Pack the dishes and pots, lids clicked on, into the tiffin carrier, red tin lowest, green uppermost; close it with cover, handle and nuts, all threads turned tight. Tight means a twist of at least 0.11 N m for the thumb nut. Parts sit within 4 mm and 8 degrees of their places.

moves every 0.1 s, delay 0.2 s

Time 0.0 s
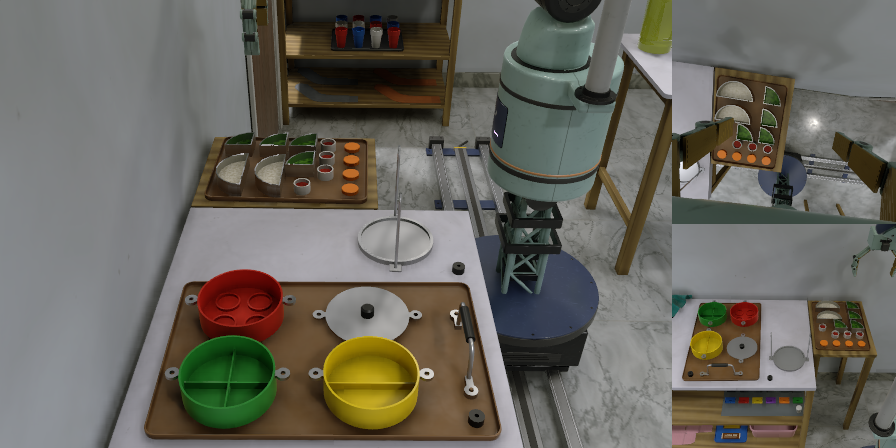C537 R451650634500600500502500600176e541490643

hold
B500503505
B500510517
B500520533
B501529548
B502536560
B503541568
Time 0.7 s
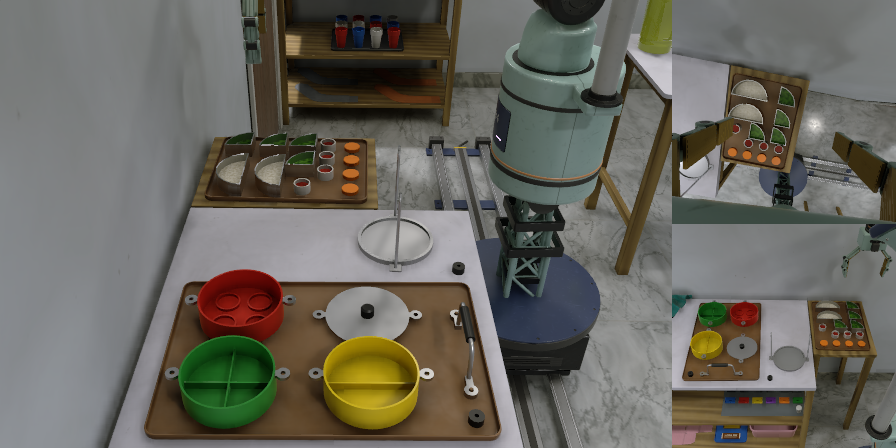C537 R453650611500600499493501600176e542490628

B506543570
B508541569
B509536562
B509530553
B508522539
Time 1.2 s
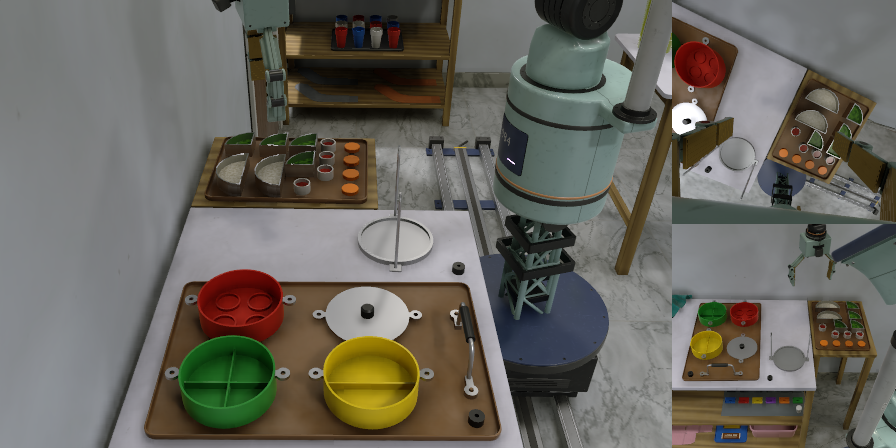C537 R467650543500600501469499595176e549490582

B505512523
hold
hold
hold
hold
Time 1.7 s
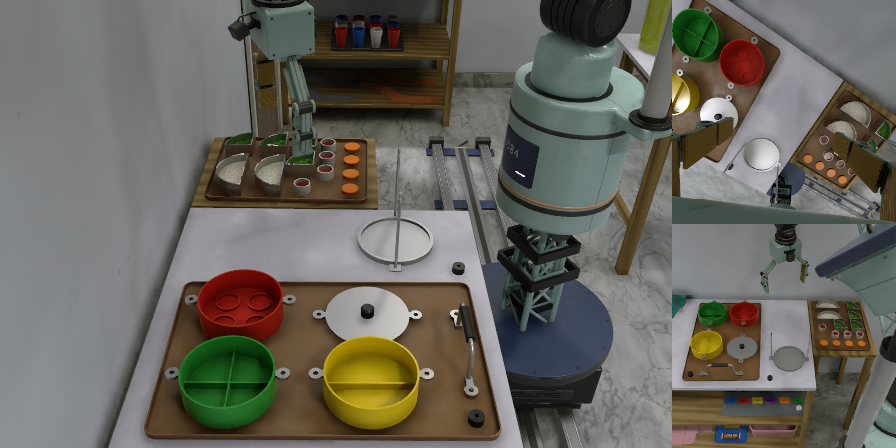C537 R474650524499600501461498592176e553490567

hold
R497507491
R494516482500499500500
R490526471500498500500
R489530466500497500500
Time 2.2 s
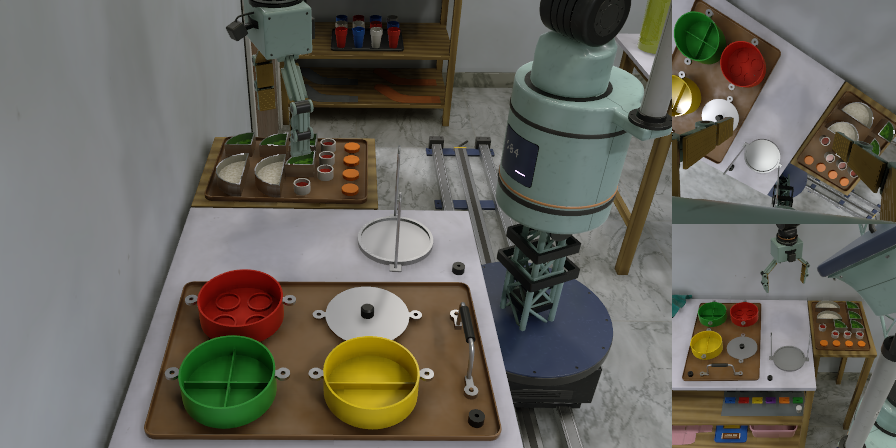C537 R472653521500600500461500592176e550492566

R487532462500497501500
R487533461499497501492
R487533461
R487533461499498501500
R487533461499497501500
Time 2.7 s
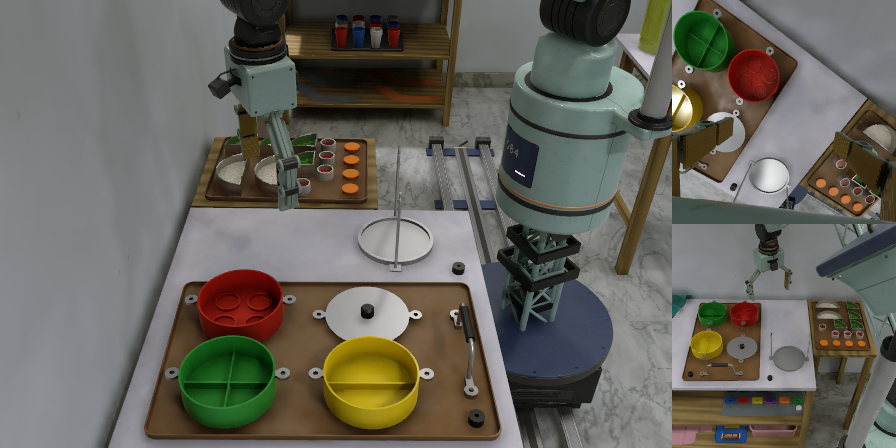C537 R466670501501600501457499590176e538507550

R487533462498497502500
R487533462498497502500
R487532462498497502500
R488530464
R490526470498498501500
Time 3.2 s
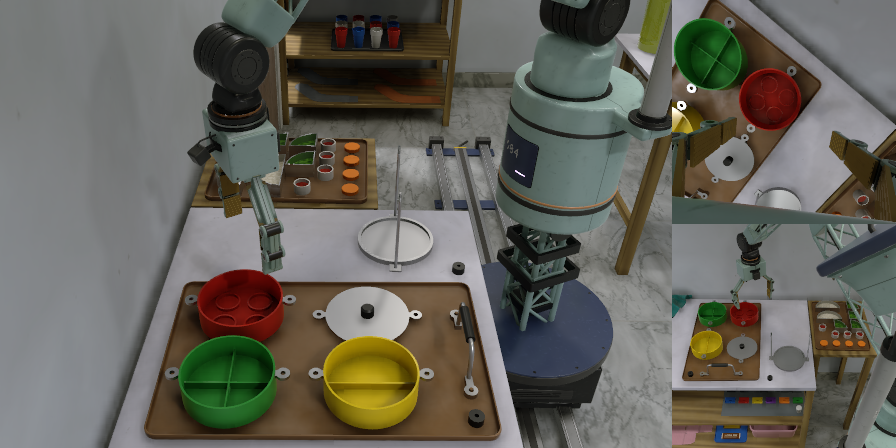C537 R460686483501600502453499588168e531522537

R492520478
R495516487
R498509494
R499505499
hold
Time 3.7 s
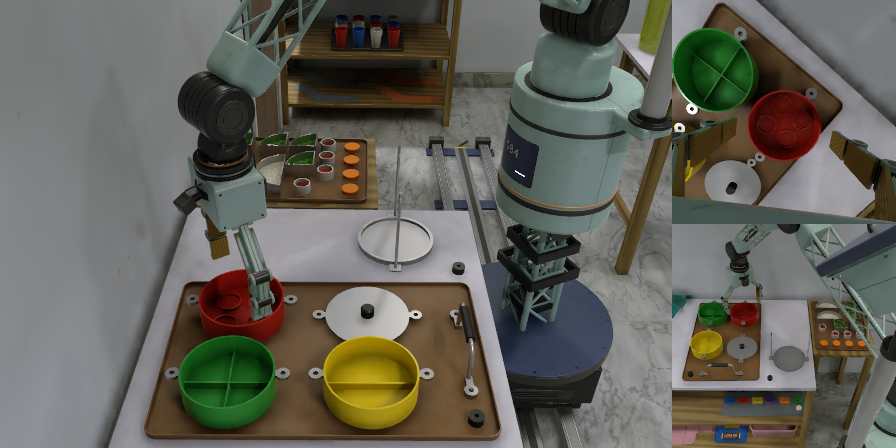C537 R456698470501600501451500587168e525538527

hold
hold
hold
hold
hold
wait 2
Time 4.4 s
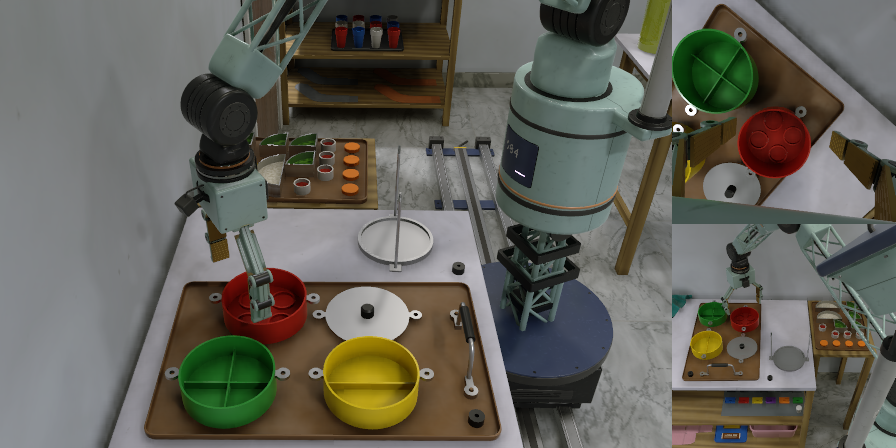C537 R456698471500600500451500587168e525537527

hold
R507498501500502500500
R514496502500505500500
R519495503500507501500
R520496504500507500500
R517499503500506500500
R511502502500504500500
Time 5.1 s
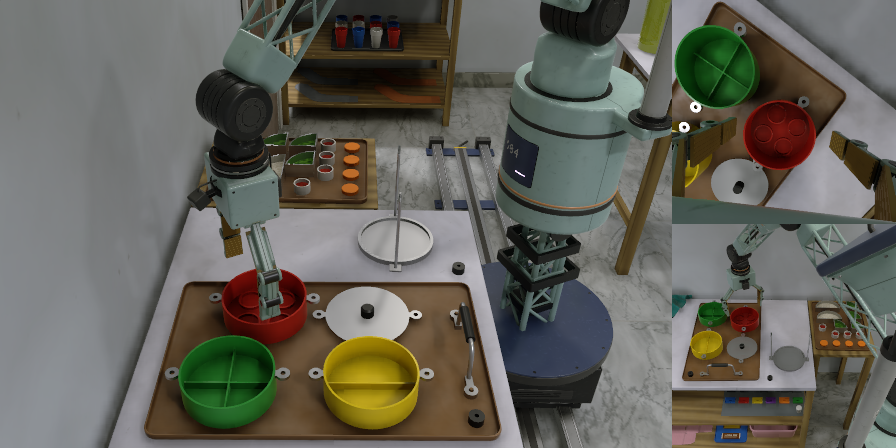C537 R462697472500600500458500591168e528533528

R506505500501502499500
R502503500
hold
hold
hold
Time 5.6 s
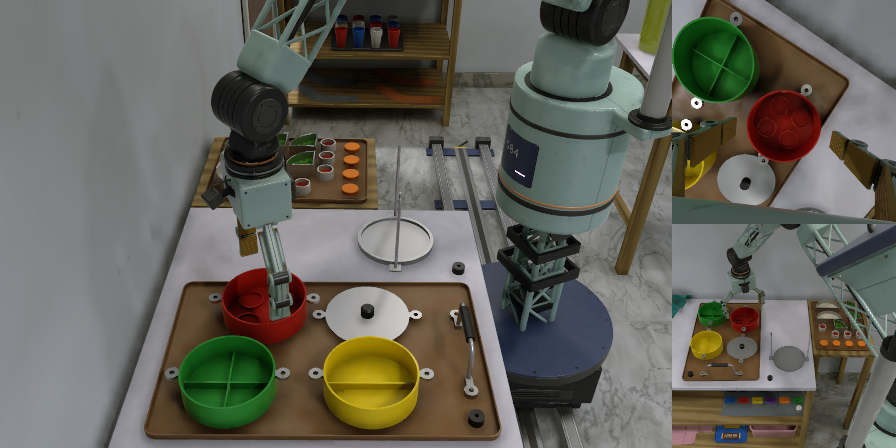C537 R466698472500600500462500593168e530531527

R500501500
hold
hold
hold
R500511500
R500522500
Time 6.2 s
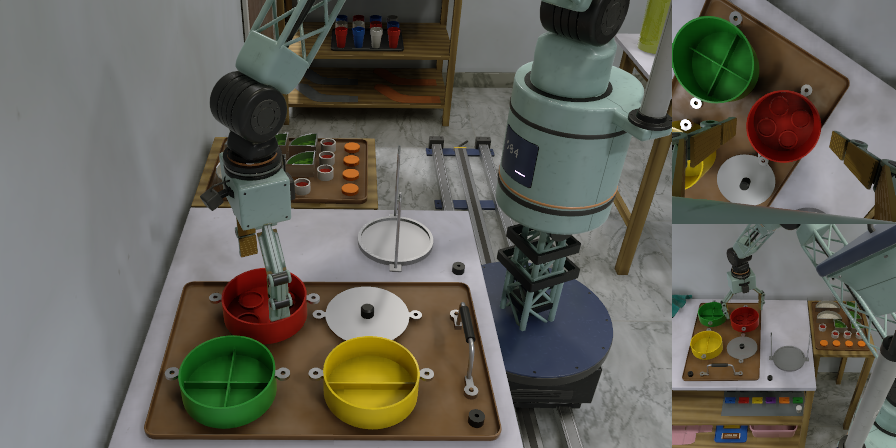C537 R466698472500600500462500593168e530531527

R500526500
R500519500
R501510500
hold
hold
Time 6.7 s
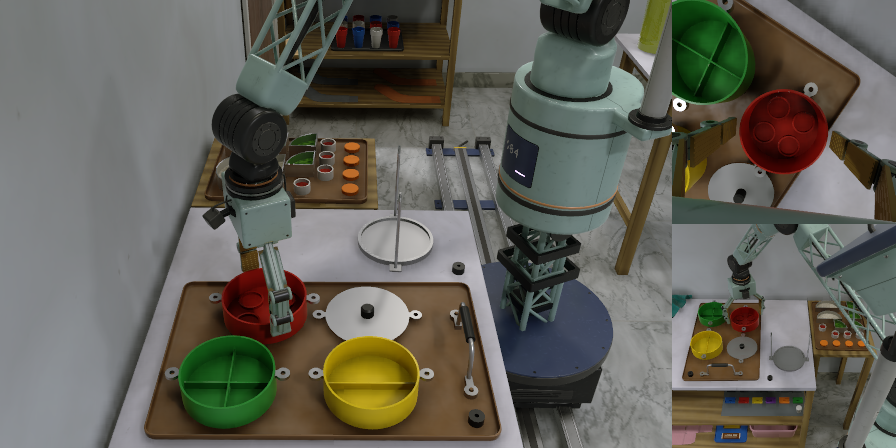C537 R466708472500600501462500593168e527537524

R499499500499500500470
hold
R500500500
hold
hold
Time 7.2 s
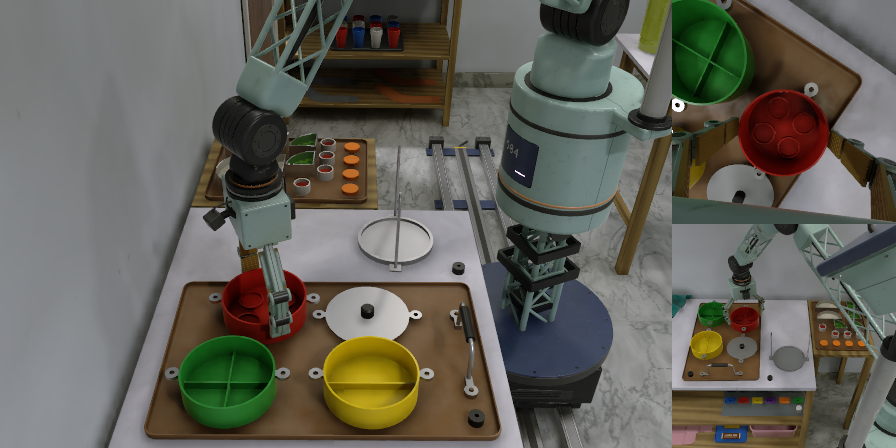C537 R466708472500600500462500593148e527537525

hold
hold
hold
R500488500
R501474502500499500500
R508462508500494500500
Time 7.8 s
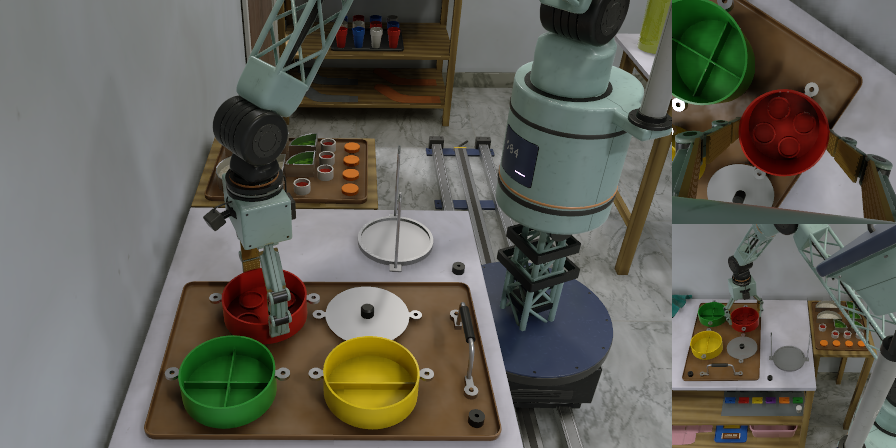C537 R466707472500600500462500593148e528536525

R515459516500487500500
R523464527501479500500
R527472535501473499500
R528480540502471498500
R527481543502470498500
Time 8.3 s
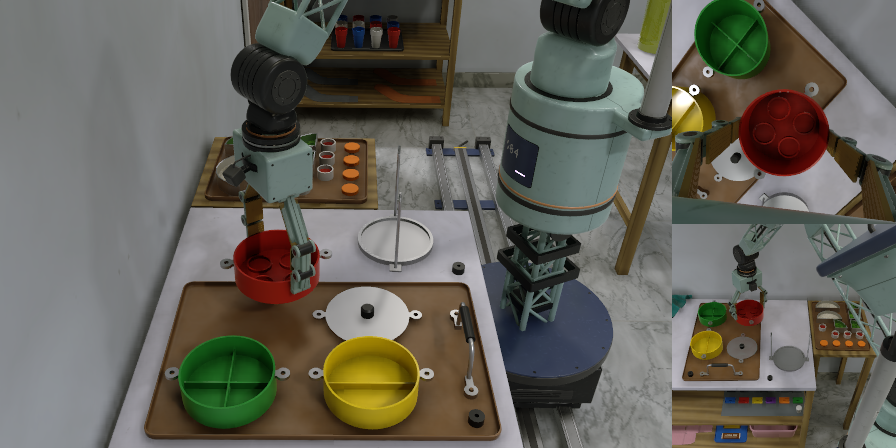C537 R475688483498600498436500577148e538517536

R526481544502470499500
R526481544502470499500
R527480542502470498500
R528481542503470498500
R530481540502471498500
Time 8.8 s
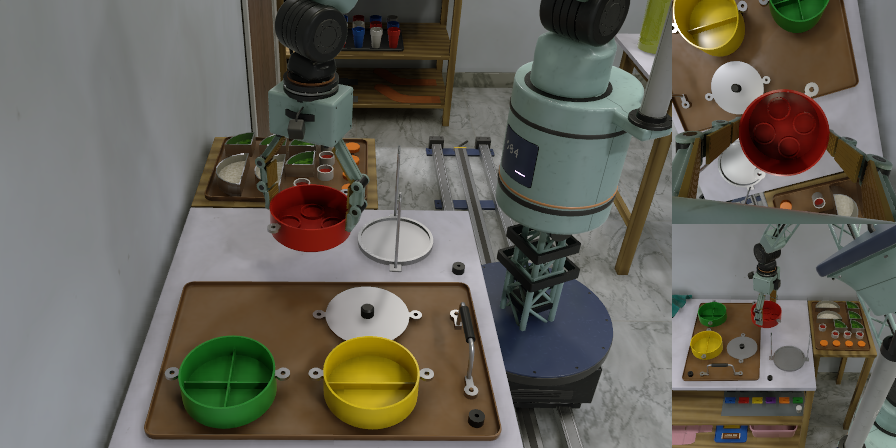C537 R488679503498600498407499536148e546503548

R533481537502471499500
R537481533502470499500
R541481529502472499500
R545482522502480498500
R547484516502490498500
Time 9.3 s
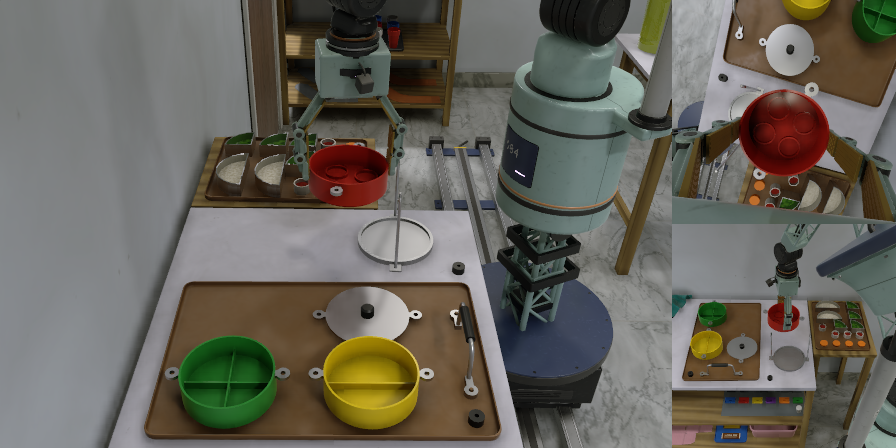C537 R508668524498600498403497476148e563485564

R543497508
R537511503
R522519500
R509517500
R501511500500500498500
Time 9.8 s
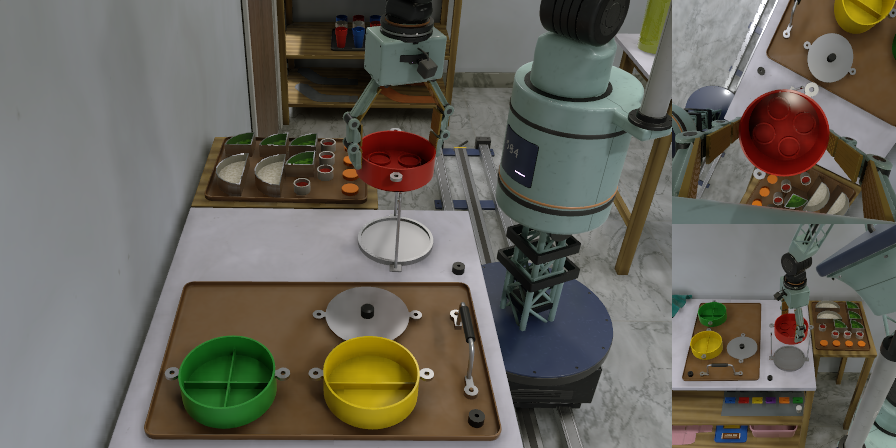C537 R527668529498600500405498468148e574480567

R500506500
hold
hold
hold
R500500500
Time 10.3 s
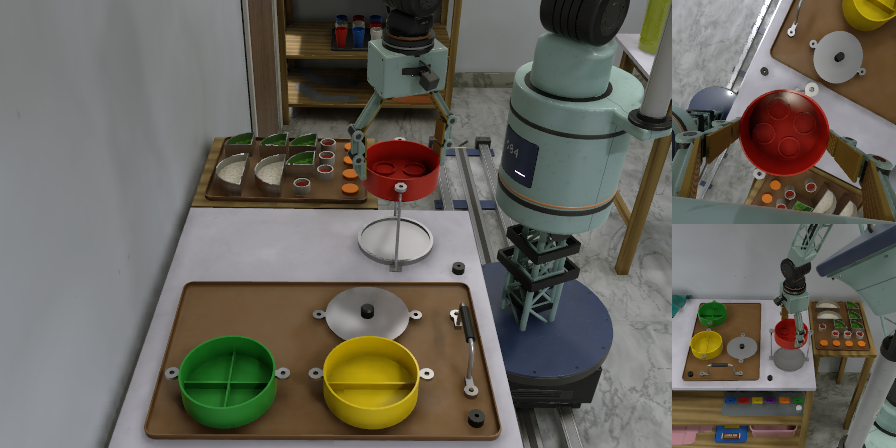C537 R528672529500600500405500468148e570482563

hold
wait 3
R499500499500500499500
R499501498
R499503499
R500503500
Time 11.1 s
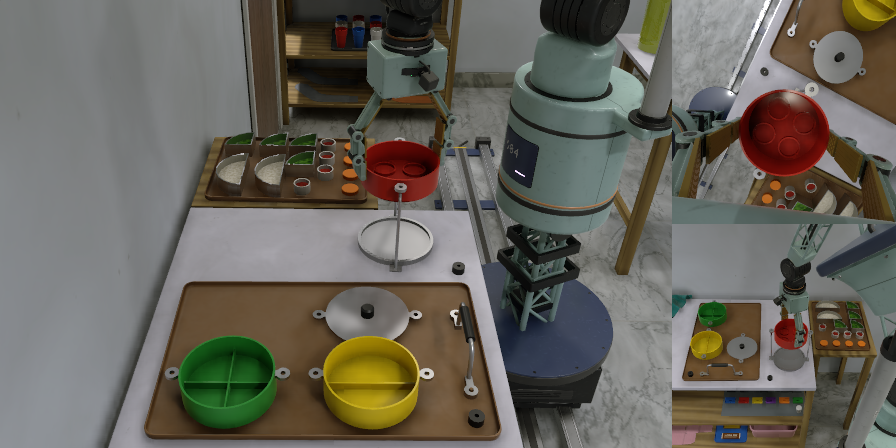C537 R528672528501600500405501468148e570483563

R500503500
R501504500
R500504500
R500503500
hold
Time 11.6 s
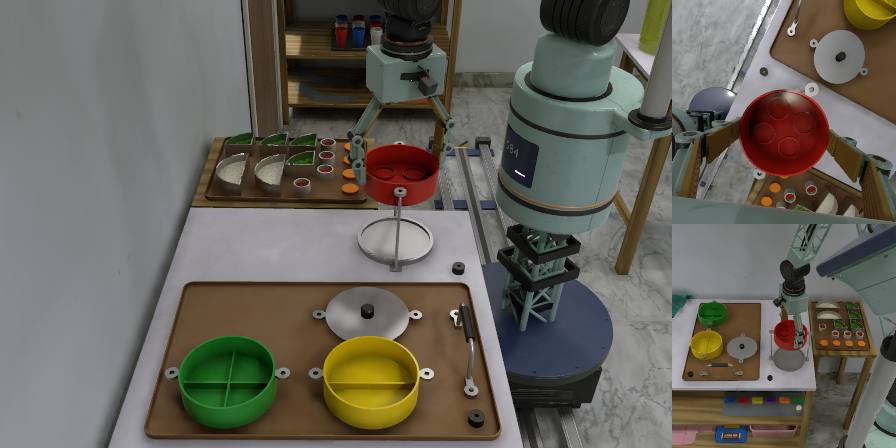C537 R528675528501600500405500468148e568484561

hold
hold
R500510500
R500522500
R499536500
R500542501
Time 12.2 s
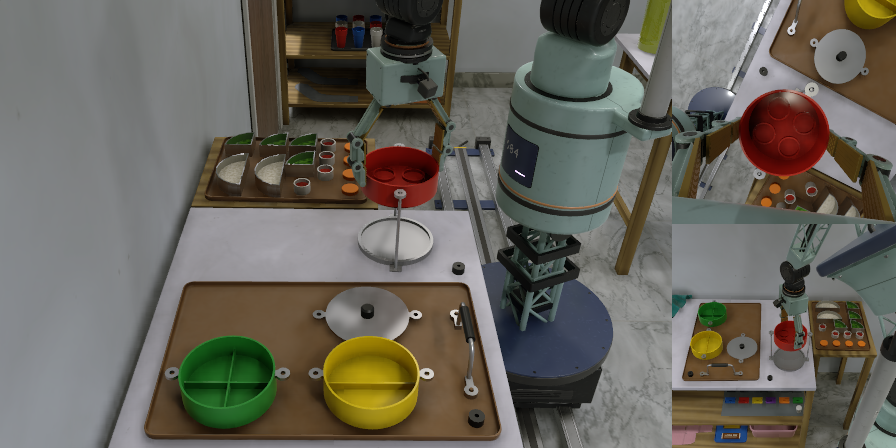C537 R528678528501600500405500468148e564487559

R500543500
R501539500
R501532500
R500526500
R501519500
